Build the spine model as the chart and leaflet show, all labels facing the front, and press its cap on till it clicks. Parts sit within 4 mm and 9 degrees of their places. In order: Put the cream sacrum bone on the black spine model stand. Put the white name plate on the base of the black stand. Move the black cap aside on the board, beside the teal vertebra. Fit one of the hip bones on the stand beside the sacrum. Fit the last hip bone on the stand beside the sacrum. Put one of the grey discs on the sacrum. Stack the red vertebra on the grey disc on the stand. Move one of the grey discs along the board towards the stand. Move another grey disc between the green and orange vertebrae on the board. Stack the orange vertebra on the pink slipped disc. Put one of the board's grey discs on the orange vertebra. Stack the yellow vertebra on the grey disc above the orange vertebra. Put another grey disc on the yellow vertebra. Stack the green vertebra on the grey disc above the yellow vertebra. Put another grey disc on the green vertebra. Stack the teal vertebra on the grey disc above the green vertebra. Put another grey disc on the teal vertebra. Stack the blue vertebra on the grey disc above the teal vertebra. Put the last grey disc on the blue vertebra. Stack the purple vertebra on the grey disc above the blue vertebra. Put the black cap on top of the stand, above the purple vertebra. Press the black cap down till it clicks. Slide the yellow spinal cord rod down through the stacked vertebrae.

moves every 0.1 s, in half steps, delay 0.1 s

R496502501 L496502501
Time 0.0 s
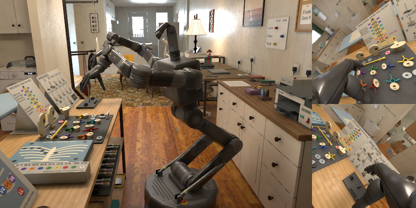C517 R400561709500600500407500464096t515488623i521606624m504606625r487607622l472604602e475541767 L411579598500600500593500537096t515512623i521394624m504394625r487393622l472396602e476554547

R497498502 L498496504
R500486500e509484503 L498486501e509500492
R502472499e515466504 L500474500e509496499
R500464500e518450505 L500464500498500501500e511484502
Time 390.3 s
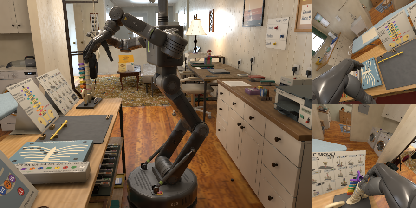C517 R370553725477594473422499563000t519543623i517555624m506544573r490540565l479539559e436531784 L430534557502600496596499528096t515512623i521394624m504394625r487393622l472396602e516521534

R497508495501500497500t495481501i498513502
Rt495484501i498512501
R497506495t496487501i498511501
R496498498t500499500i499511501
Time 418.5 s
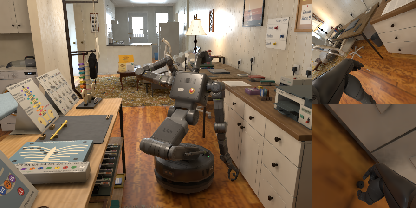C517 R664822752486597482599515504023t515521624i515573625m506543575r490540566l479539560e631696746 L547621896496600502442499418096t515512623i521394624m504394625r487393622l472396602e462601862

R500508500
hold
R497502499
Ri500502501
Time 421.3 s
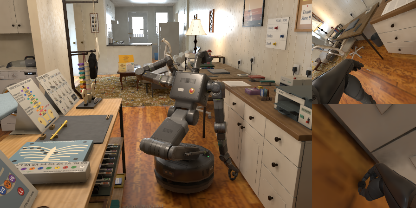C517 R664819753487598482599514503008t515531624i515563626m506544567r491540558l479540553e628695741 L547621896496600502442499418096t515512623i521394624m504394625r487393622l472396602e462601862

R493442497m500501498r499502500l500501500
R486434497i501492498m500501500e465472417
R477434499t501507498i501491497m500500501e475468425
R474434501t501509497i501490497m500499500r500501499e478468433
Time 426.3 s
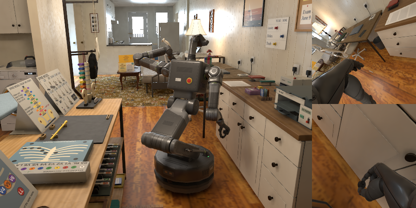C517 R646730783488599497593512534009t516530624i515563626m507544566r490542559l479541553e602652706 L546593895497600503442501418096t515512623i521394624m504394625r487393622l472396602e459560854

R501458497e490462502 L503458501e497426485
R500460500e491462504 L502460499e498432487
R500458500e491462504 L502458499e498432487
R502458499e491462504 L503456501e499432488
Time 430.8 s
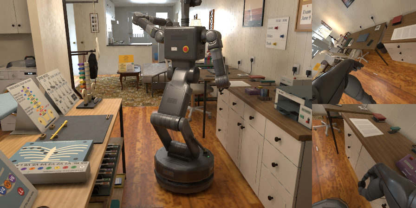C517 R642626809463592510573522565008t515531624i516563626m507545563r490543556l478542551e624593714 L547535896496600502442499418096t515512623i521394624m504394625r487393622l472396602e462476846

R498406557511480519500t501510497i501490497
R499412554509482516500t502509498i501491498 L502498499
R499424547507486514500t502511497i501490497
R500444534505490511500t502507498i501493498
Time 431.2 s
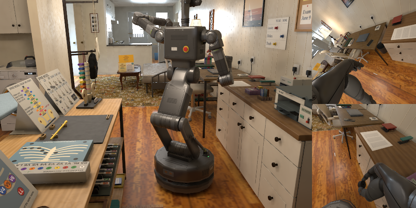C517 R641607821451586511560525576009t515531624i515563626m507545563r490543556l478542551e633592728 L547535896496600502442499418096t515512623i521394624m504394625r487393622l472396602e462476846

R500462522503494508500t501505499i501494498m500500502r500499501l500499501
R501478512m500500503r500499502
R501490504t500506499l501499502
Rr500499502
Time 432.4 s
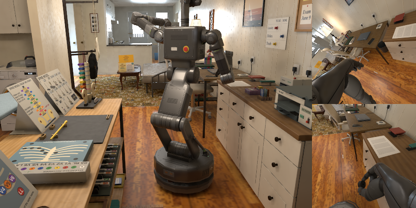C517 R635600828446584508552526581009t516530624i515564626m506544566r490541559l479541553e635591737 L539535895496600501446499416096t515512623i521394624m504394625r487393622l472396602e455476838

B488503541
B487504547
R501498497 B486505553
B484505558
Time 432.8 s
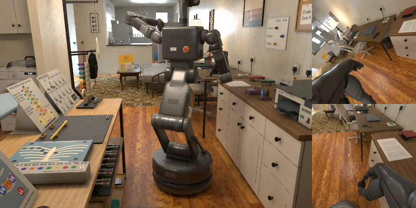C517 R619600835445584500539526588009t515530624i515564626m506544566r490541559l479541553e633591745 L513535886496600501460499408096t515512623i521394624m504394625r487393622l472396602e440476819

B482505563
B481505567
B481506571
B480506574
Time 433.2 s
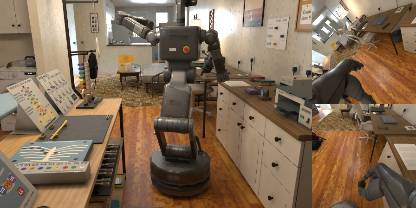C517 R596600841447584488520526594009t515530624i515564626m506544566r490541559l479541553e628591755 L482535869496600500480499402096t515512623i521394624m504394625r487393622l472396602e424476788

B479506577
B478506579
B477506581
B477506582
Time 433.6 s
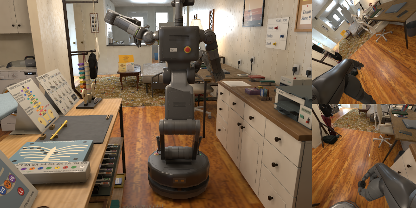C517 R567600841451584476497526596009t515530624i515564626m506544566r490541559l479541553e620591765 L450535841496600499504499400096t515512623i521394624m504394625r487393622l472396602e414476749

B477506583
B477506582
B478507582
B478506580
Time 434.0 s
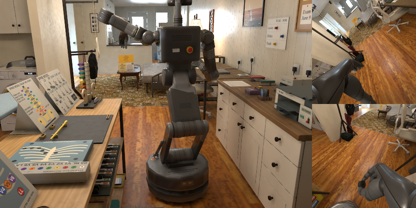C517 R542600835458584465475526593009t515530624i515564626m506544566r490541559l479541553e609591774 L428535809497600498526499403096t515512623i521394624m504394625r487393622l472396602e414476706

B478506578
B479506576
B480506573
B481505569
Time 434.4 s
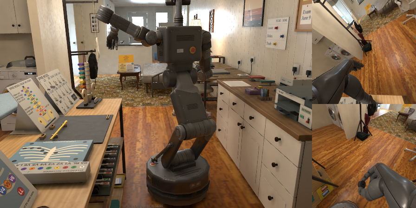C517 R518600823467584456454526585009t515530624i515564626m506544566r490541559l479541553e597591779 L413535770497600497548499412096t515512623i521394624m504394625r487393622l472396602e423476668

B482505564
B484505559
B486505554
B487504549
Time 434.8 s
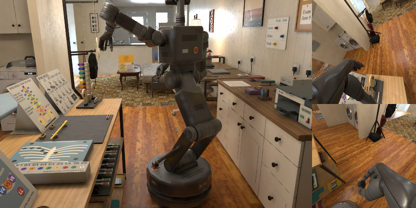C517 R499600807477584450437526573009t515530624i515564626m506544566r490541559l479541553e587591781 L408535733498600497566499425096t515512623i521394624m504394625r487393622l472396602e437476639

B488503542
B490503536
B492503529
B494502523
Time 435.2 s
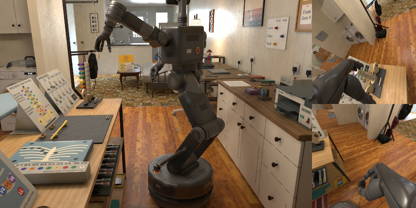C517 R491600798482584448430526566009t515530624i515564626m506544566r490541559l479541553e580591782 L408535715498600497573499432096t515512623i521394624m504394625r487393622l472396602e448476623

B496501516
B498501508
B499502504
B500507508
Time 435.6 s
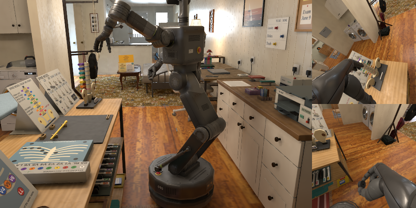C517 R488600795484584448427526563009t515530624i515564626m506544566r490541559l479541553e578591782 L409535708498600497576499435096t515512623i521394624m504394625r487393622l472396602e451476619

B501515517
B502525526
B502533535
B501539543
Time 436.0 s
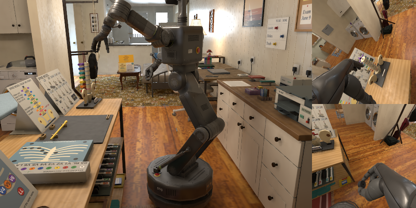C517 R475600783488584446422526557009t515530624i515564626m506544566r490541559l479541553e566591777 L402535691498600496581499441096t515512623i521394624m504394625r487393622l472396602e451476605

B501546551
B502551555
B502555560
B501558564
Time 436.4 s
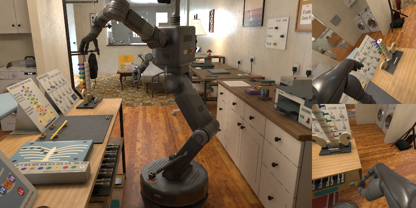C517 R450599755497584445414526544009t515530624i515564626m506544566r490541559l479541553e540591763 L393534652499600496589499455096t515512623i521394624m504394625r487393622l472396602e454476575

B498562570
B499562567
B501560564
B502557562
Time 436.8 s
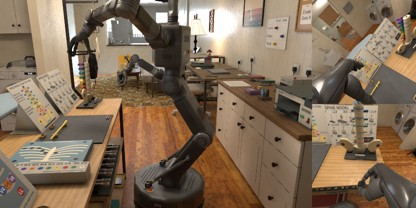C517 R427599717507584446407526528009t515530624i515564626m506544566r490541559l479541553e508591738 L390535605500600496596499472096t515512623i521394624m504394625r487393622l472396602e466478538

Rt501507498i501492498 B502553558
Rt501508498i501491498r500501499 B501548554
Rt501506499i500494499 B501542548
B501536540
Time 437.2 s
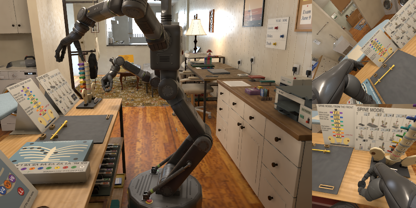C517 R412599679517584448404526511009t516531624i515564626m506544566r490542559l479541553e490591716 L396534563500600496599499489096t515512623i521394624m504394625r487393622l472396602e481476511

Rr500500501 B501529532
Ri501493498 B501523524
Rt501506498i501492498 B501515515
Rt501507498i502491498r499500499 B501505505
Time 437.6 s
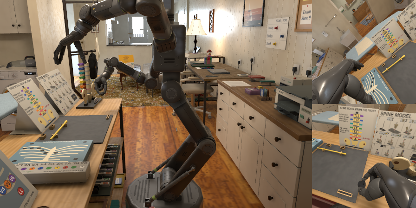C517 R409598655521584450403525502009t516531625i515564626m506544566r490542559l479541553e482590704 L403534538500600497600500498096t515512623i521394624m504394625r487393622l472396602e485473501

Rt501506498i501493498m500500499
Rt500507498i501492498 L492498506
Rt500506498i500493498 L499498491
Rm500500501
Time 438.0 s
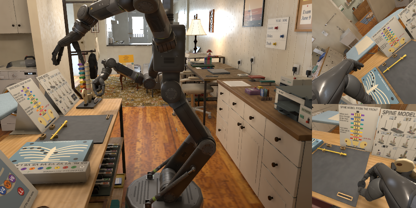C517 R406599658522583449403526502009t516530624i515564626m506544565r490542559l479541553e481590704 L401534542501600495600499498096t515512623i521394624m504394625r487393622l472396602e484473502

Ri501494499 L495502489500498500500
Rr500500501
hold
hold
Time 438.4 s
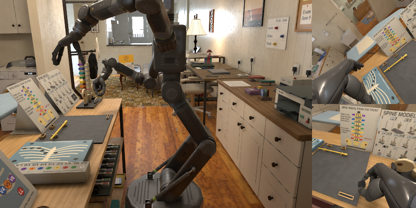C517 R407599657521584450403526502009t515531624i515564626m506544566r490542559l479541553e481590704 L401535540500600496600500498096t515512623i521394624m504394625r487393622l472396602e484473502

hold
L494500502
R494506499498498501500 L493502500
R489510498497496502500
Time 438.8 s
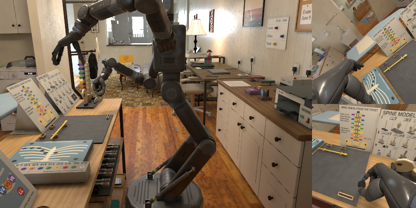C517 R407599657521584450403526502009t515531624i515564626m506544566r490542559l479541553e481590704 L401535541500600496600500498096t515512623i521394624m504394625r487393622l472396602e484473502

R477518494489492505500
R465528488480486509500
R454540483469478512500t501506499i501492498
R446546482461472515500t501507498i501491497r500500499
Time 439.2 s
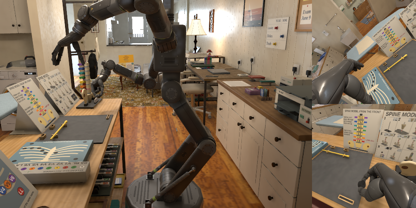C517 R402603655522579443403521491009t515531624i515564626m506544566r490542559l479541553e480590703 L401535541500600496600500498096t515512623i521394624m504394625r487393622l472396602e484473502

R440550481457470515500t501508498i501490497m500500499l500500499
R439552482458470512500t501510498i501490497m500500498r500501498l500501498
R440550481462476509500t502511497i502489497m500500497r500501498
R444548483470482506500t502513497i502488497m500501498r500501498e466486490
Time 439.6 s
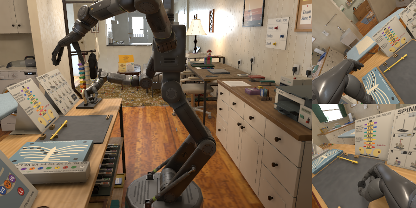C517 R390613649531560426407504464008t516531624i515563626m506544564r490543558l478541552e469587698 L401535541500600496600500498096t515512623i521394624m504394625r487393622l472396602e484473502

R451558485e477488494
R460568491496498501500m500501499r500500499
R473564497t501511497
R483554504
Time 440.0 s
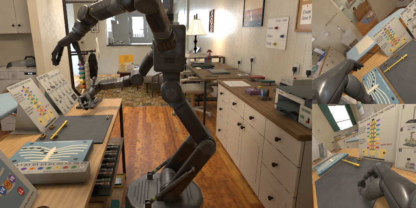C517 R384622645534554423409500459008t516532624i515564626m506545563r490543557l478542551e457581694 L401535541500600496600500498096t515512623i521394624m504394625r487393622l472396602e484473502

R492544506
R493532507t500509497i501488496l500500499
R493524507501502497500t501506499i501492498
Rt500505499i501493498m500499502r500500501l500500501
